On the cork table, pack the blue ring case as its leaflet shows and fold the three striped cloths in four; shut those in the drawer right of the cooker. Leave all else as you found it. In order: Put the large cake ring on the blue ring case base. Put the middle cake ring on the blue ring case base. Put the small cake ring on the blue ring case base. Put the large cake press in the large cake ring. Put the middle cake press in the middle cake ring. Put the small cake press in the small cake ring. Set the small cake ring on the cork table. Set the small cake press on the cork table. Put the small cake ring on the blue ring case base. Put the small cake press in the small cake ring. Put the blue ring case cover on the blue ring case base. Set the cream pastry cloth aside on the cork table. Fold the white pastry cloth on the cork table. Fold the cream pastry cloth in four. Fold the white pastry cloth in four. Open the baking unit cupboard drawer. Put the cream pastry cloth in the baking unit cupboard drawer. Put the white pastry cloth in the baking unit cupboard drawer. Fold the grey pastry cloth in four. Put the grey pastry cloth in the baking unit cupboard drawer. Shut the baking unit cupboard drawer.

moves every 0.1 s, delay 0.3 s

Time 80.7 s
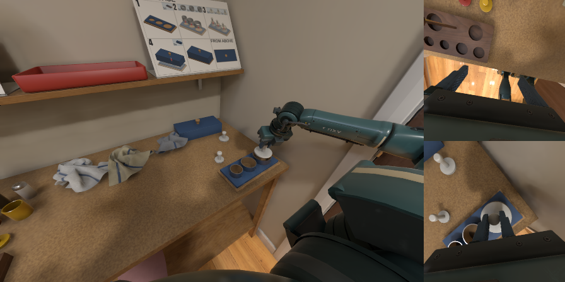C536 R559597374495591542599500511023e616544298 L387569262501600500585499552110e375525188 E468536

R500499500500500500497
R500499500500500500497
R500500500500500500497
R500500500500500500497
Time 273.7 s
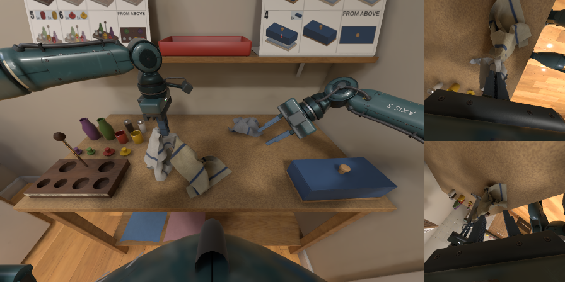C542 R540574337426568499552555435038e623542275 L464572339500600500499500400003e403519296 E500541

R472501499489510501506
R471502499489510501500
R471502499489510501505
R472502499489510500500e488493514
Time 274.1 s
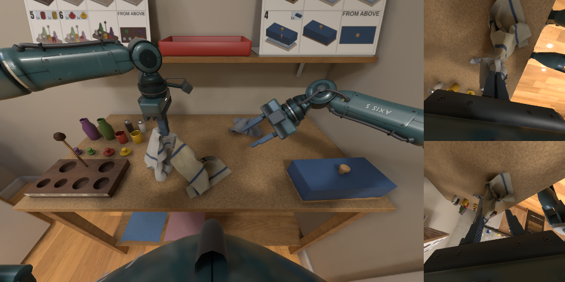C542 R528575337425567499541544420048e619542281 L464572339500600500499500400003e403519296 E500541

R472501499489511500505
R471501500489511501500
R471502499488510501506
R472501500489510501500
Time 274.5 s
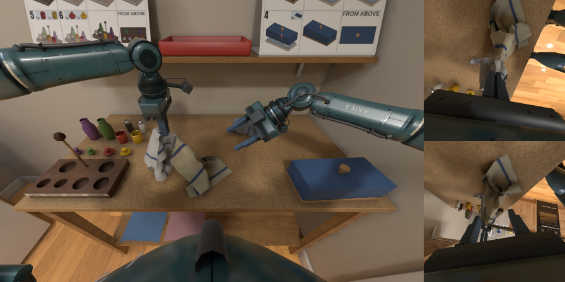C542 R514576336425566499526528407063e613540288 L464572339500600500499500400003e403519296 E500541

R472501500489510501505
R475501499489510501500
R478501499490510501500
R484501500494506501500
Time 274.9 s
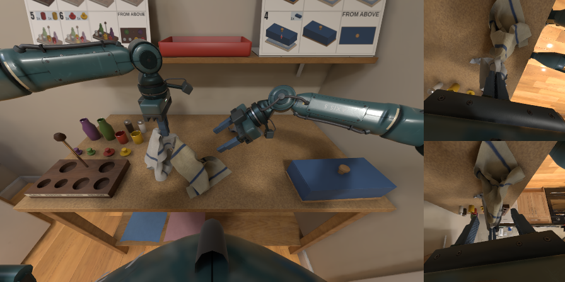C542 R502577336424565500511512401074e605538295 L464573338500600500499500400003e403519296 E500541

R490501500
hold
R499500500500500500500
hold
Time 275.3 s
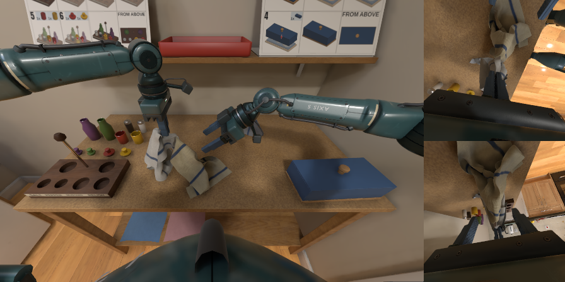C542 R494577336423564501500500400075e601537298 L464573339500600500499500400003e403519296 E500541

hold
R493506500500500500497
R486512501500500500495e487501508
R482515501
R483515502
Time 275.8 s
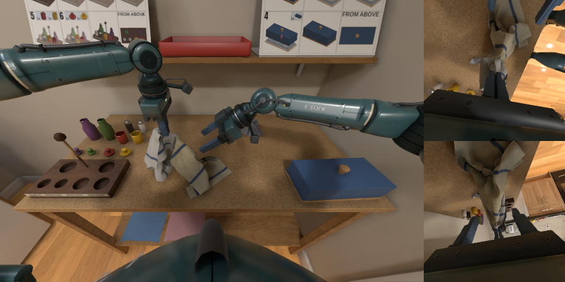C542 R493578336423564500500500400075e601537298 L464573339500600500499500400003e403519296 E500541

R483515501
R483514501500500500495
R484513501
R487512502500500500465
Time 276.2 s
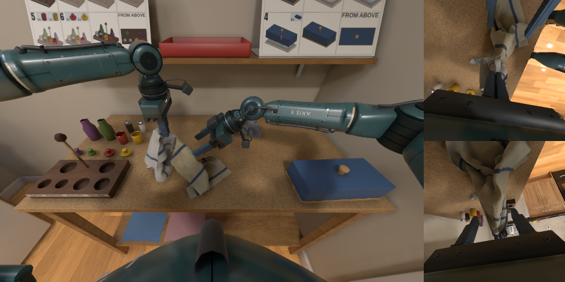C542 R486584336423564500500500400070e595539301 L464573339500600500499500400003e403519296 E500541

R491508501
R494504501
R498502500
hold
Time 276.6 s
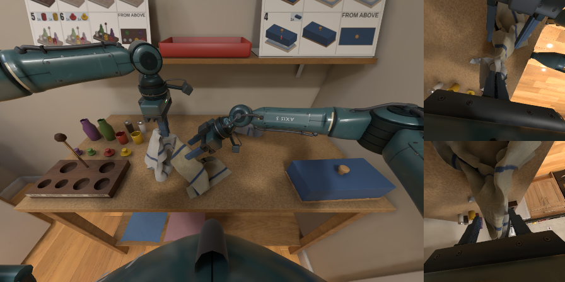C542 R479590337423564500500500400056e589542304 L464573338500600500499500400003e403519296 E500541

hold
R500500500500500500490
R500500500500500500490
R500500500500500500490
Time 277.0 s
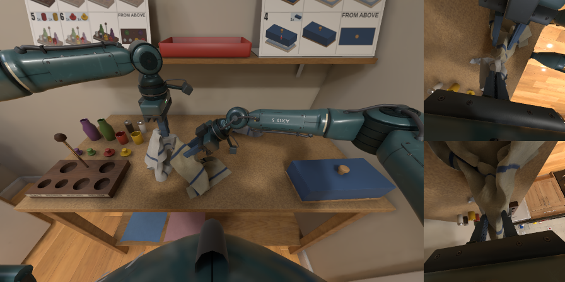C542 R478591337423564500500500400030e588543305 L464573338500600500499500400003e403519296 E500541

R500500500500500500490
R500500500500500500491
R500500500500500500495
hold
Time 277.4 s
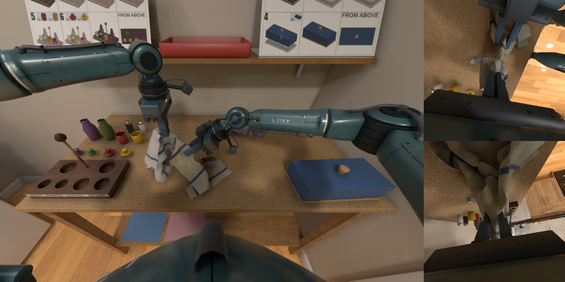C542 R478591337423564500500500400018e588543305 L464573338500600500499500400003e403519296 E500541

hold
hold
hold
hold
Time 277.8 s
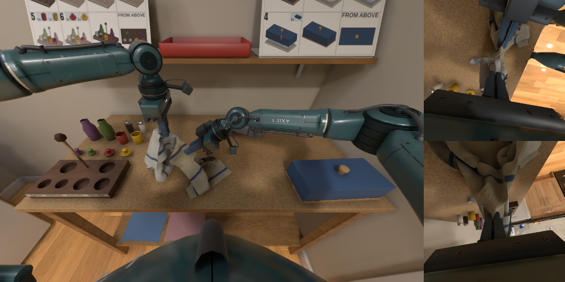C542 R478591337423564500500500400002e588543305 L464573338500600500499500400003e403519296 E500541

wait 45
R504495501
R507490501
R509487502
R509487502
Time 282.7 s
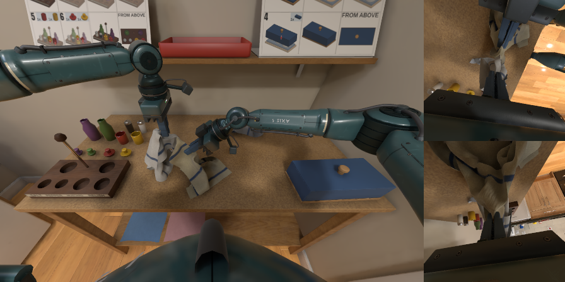C542 R478591337423564500500500400002e588543305 L464573338500600500499500400003e403519296 E500541

R509488502
R509489502
R509488502
R509488501
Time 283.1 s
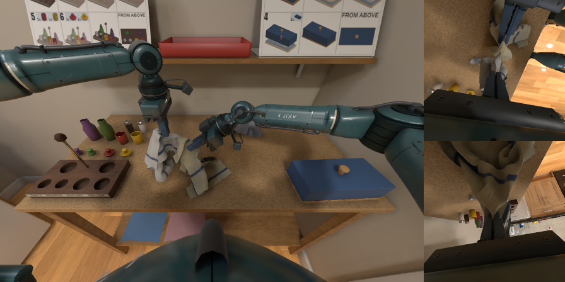C542 R481586338423564500500500400002e590541304 L464573338500600500499500400003e403519296 E500541

R509489501
R509491501
R508493502
R508496502
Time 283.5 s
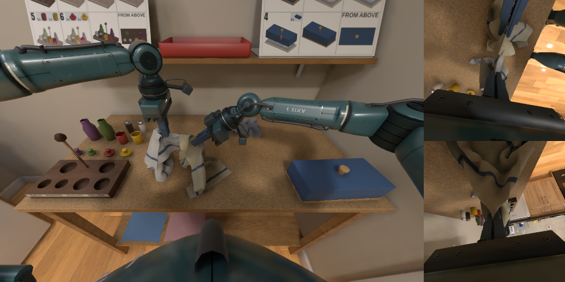C542 R485580338423564500500500400002e594538302 L464573339500600500499500400003e403519296 E500541

R508498501
R507499500
R507500501
R507500501
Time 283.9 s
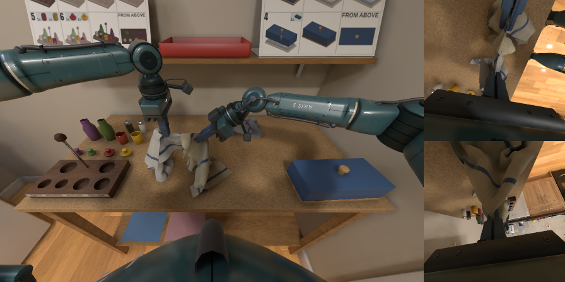C542 R488578339423564500500500400002e596538301 L465573339500600500499500400003e403519296 E500541

R506500501
R505500501
hold
R504501501
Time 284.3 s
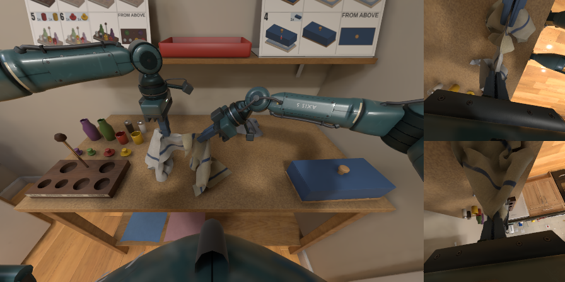C542 R490578338423564500500500400002e597538300 L465573338501600500499500400003e403519296 E500541

hold
hold
hold
hold
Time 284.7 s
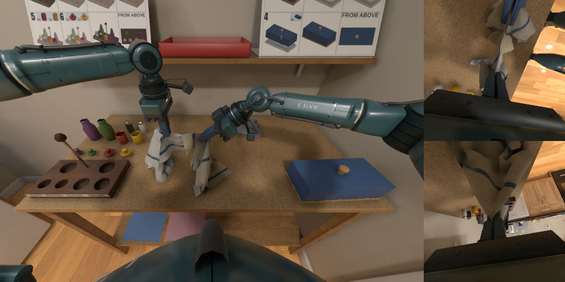C542 R490578338423564500500500400002e598538300 L465573338501600500499500400003e403519296 E500541

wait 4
R506500501
R508500501
R509500501
R509501501
R508501501
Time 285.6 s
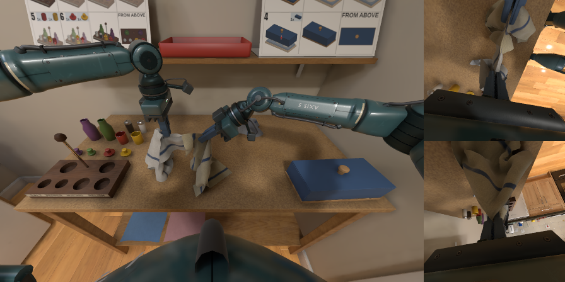C542 R491578338423564500500500400002e598538300 L465573338501600500499500400003e403519296 E500541

R506500501
R505500502
hold
hold
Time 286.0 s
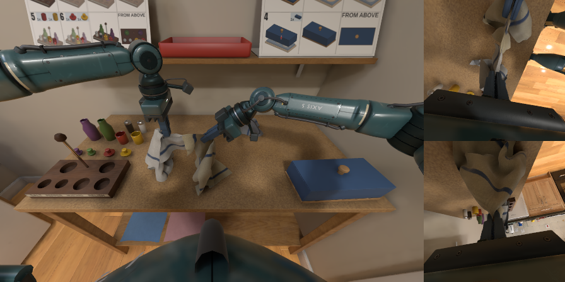C542 R493578338423564500500500400002e600539299 L465573338501600500499500400003e403519296 E500541

hold
R507501501
R509501501
R510500501
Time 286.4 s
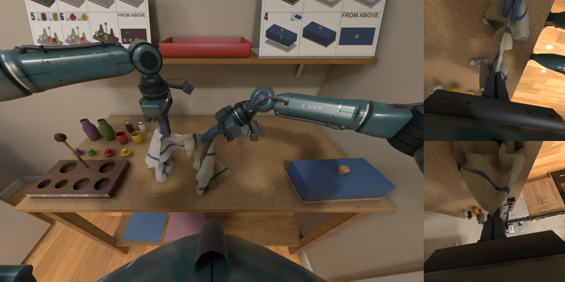C542 R493578339423564500500500400002e600539299 L465573338501600500499500400003e403519296 E500541

R509500501
R508500501
R507501501
hold
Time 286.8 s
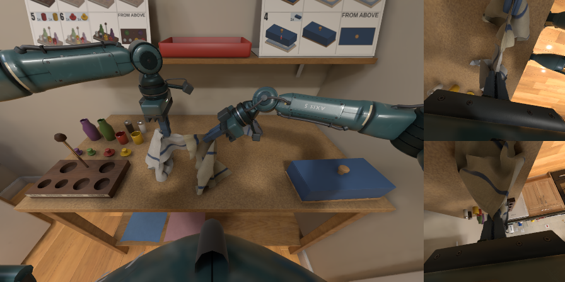C542 R495578338423564500500500400002e601539298 L465573338502600500499500400003e403519296 E500541

hold
R505500502
hold
hold
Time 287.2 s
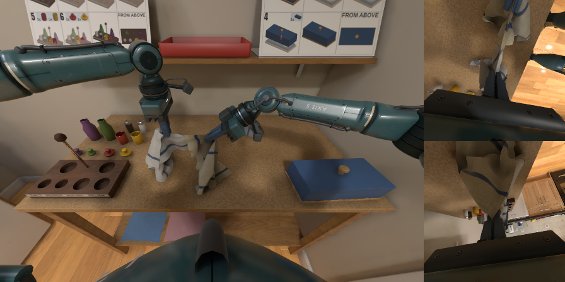C542 R495578338423564500500500400002e602539297 L466573338502600500499500400003e403519296 E500541

hold
R508501502
R510501502
R510500501
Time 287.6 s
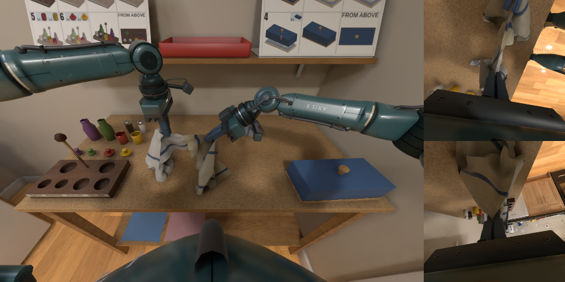C542 R495578338423564500500500400002e602539297 L466573338502600500499500400003e403519296 E500541

R510500501
R509501501e505495496
R508501502e504496497
R507501502
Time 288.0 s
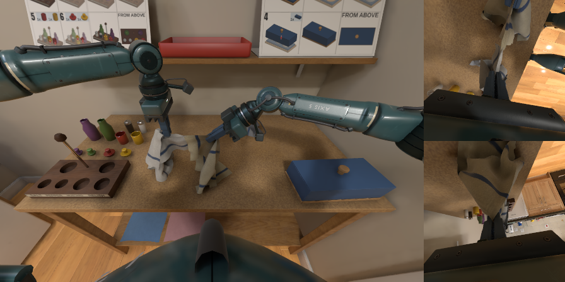C542 R497578338423564500500500400002e603539296 L466573338502600500499500400003e403519296 E500541

hold
hold
hold
R509501502
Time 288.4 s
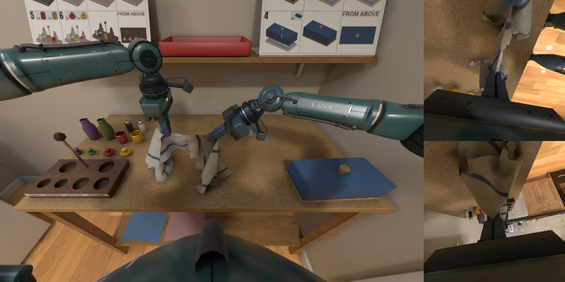C542 R498577338423563500500500400002e603538296 L466572338502600500499500400003e403519296 E500541

R512501502
R513501502
R512502502
R510502501
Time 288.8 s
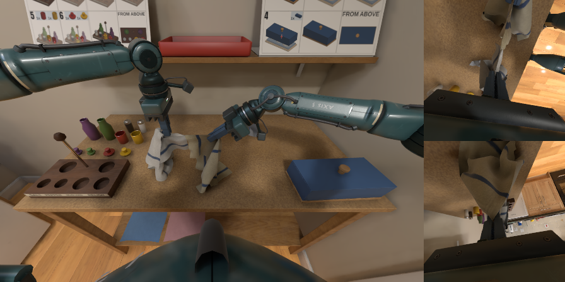C542 R499577338423563500500500400002e604538296 L466572338502600500499500400003e403519296 E500541

R509502501
R509502502
hold
hold
